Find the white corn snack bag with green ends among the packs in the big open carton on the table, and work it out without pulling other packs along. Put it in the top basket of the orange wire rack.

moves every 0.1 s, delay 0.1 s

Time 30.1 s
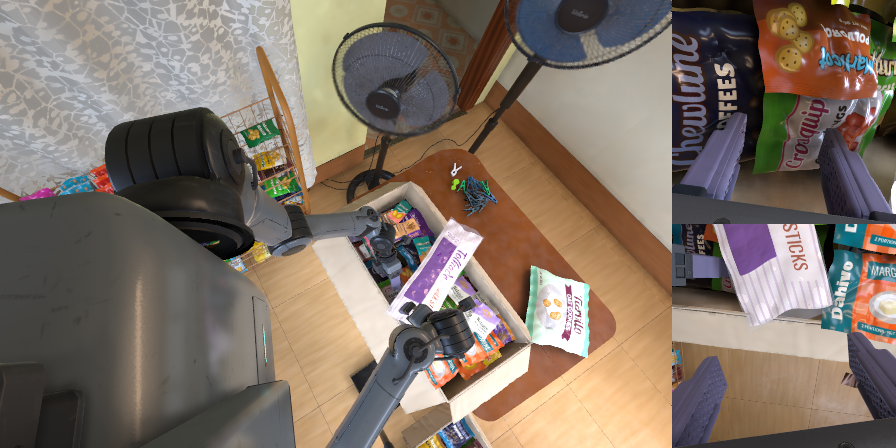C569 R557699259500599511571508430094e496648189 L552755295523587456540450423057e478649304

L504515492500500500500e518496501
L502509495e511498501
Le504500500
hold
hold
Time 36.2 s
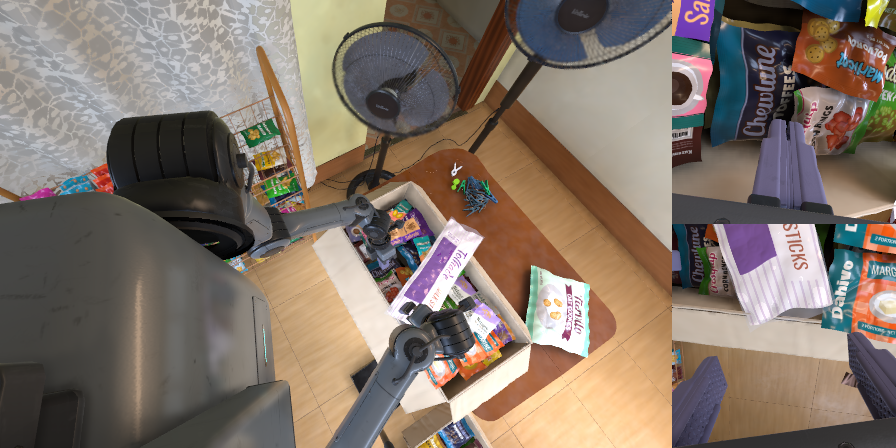C568 R555701259500599511571508430094e494649190 L543748308522592467547460421001e463651304

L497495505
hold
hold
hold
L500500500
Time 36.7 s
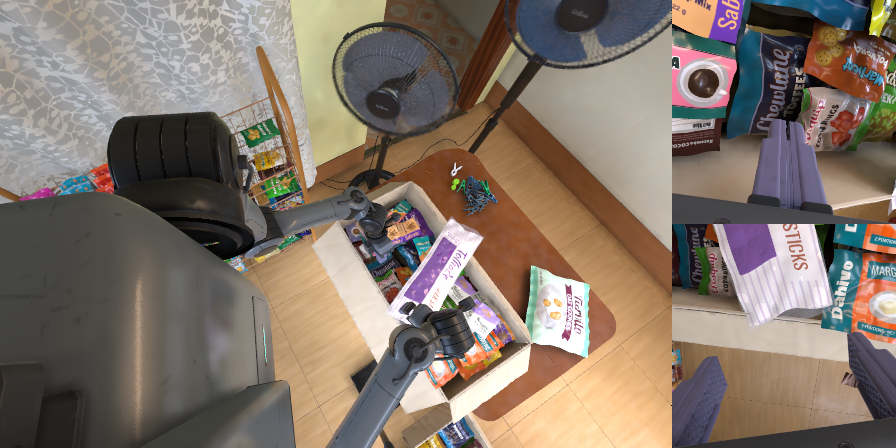C569 R551701259500599511571508430094e490649190 L537744312523592469550461422001e456651304

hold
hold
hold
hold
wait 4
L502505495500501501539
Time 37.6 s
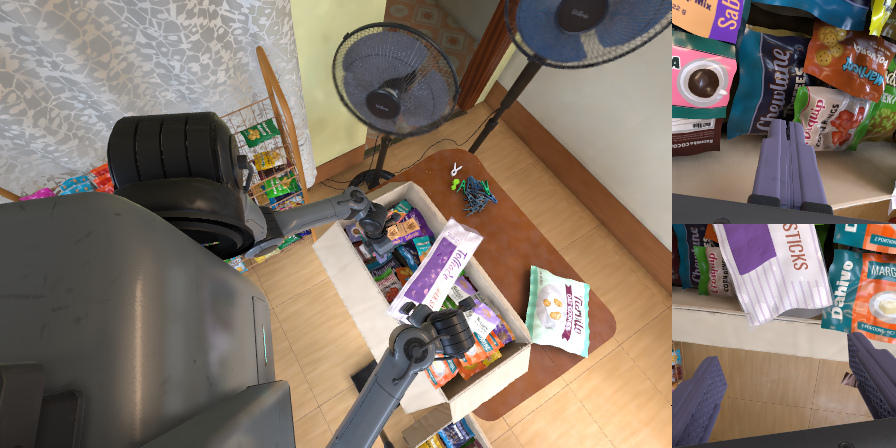C569 R557699259500599511571508430094e496648190 L543742312523592469550461422001e462650303

L504511489499502501500
L505513486499503501500
L505513487499503501500
L505513488499503501500
L504514489499502501500
